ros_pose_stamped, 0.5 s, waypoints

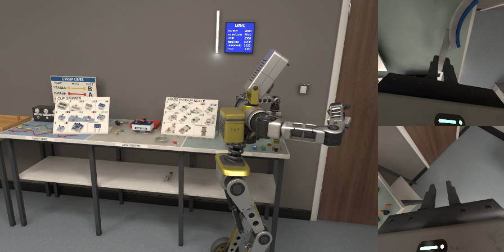R 561 -51 1082, 51 43 -75, 64 -76 0, 26. L 403 573 924, -2 -1 -100, 88 -47 -1, 13. Base. Camera -458 -1583 1591, 9 95 -29, 100 -9 1
right_pose: {position: {x: 0.5607, y: -0.0509, z: 1.0816}, orientation: {x: -0.878, y: -0.320, z: -0.334, w: 0.124}}
right_gripper: {position: 0.0257}
left_pose: {position: {x: 0.4028, y: 0.5730, z: 0.9239}, orientation: {x: -0.857, y: -0.515, z: 0.013, w: 0.001}}
left_gripper: {position: 0.0131}
base: {forward: 0.0000, left: 0.0000, turn_left: 0.000}

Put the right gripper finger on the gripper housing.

right_pose: {position: {x: 0.5608, y: -0.0511, z: 1.0815}, orientation: {x: -0.878, y: -0.320, z: -0.334, w: 0.124}}
left_pose: {position: {x: 0.4101, y: 0.4785, z: 0.9666}, orientation: {x: -0.988, y: -0.126, z: 0.082, w: 0.045}}
left_gripper: {position: 0.0003}
